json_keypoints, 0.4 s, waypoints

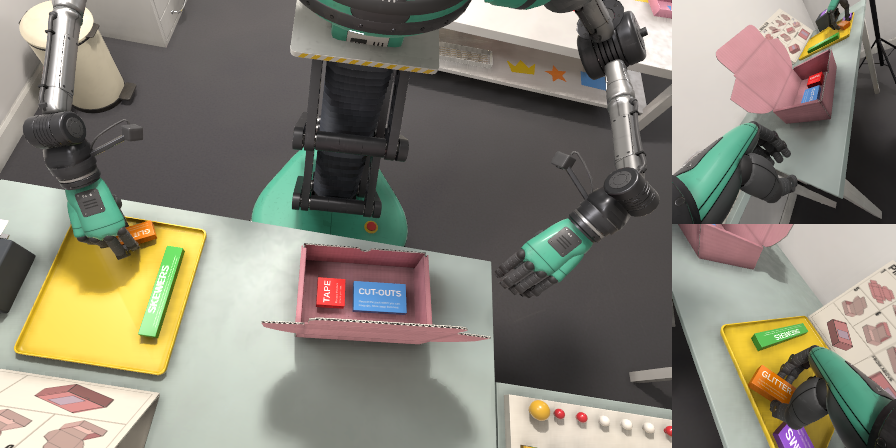R 399 -410 783, 0 -1 -100, 88 47 0, 27, tips 15 25 124, 23 67 125, 6 67 125, -9 40 59, -21 40 53. L 416 296 850, 10 -10 -99, -64 76 -14, 26, tips 15 -26 125, 21 -68 125, 4 -67 126, -12 -67 121, -27 -70 109. Base. Camera 680 -75 1524, -43 7 -90, -6 99 10
{"right": {"points": [398.7, -409.0, 903.4, 377.9, -421.0, 783.5, 419.6, -398.8, 783.3], "thumb": [15.1, 24.6, 124.1], "index": [23.3, 66.9, 125.2], "middle": [5.8, 66.7, 124.9], "ring": [-9.4, 40.1, 58.9], "little": [-21.0, 39.6, 53.2]}, "left": {"points": [404.8, 308.2, 969.3, 401.6, 313.7, 847.3, 430.9, 278.7, 853.7], "thumb": [14.5, -26.3, 124.7], "index": [21.1, -67.5, 125.5], "middle": [3.8, -67.3, 125.8], "ring": [-12.5, -67.5, 121.4], "little": [-27.4, -70.0, 109.5]}, "base": [0.0, 0.0, 0.000]}

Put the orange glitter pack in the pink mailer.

{"right": {"points": [401.9, -396.5, 960.2, 387.7, -405.0, 840.3, 416.2, -389.9, 840.2], "thumb": [16.1, 38.8, 120.4], "index": [22.5, 59.5, 123.3], "middle": [5.5, 59.5, 122.3], "ring": [-10.4, 41.1, 57.3], "little": [-21.2, 40.9, 51.2]}, "left": {"points": [404.1, 307.9, 969.1, 401.0, 313.9, 847.1, 430.2, 278.7, 853.3], "thumb": [14.8, -26.9, 124.2], "index": [20.9, -67.5, 125.9], "middle": [3.8, -68.0, 125.7], "ring": [-12.4, -67.2, 121.4], "little": [-27.4, -70.6, 109.5]}, "base": [0.1, -0.1, 0.000]}
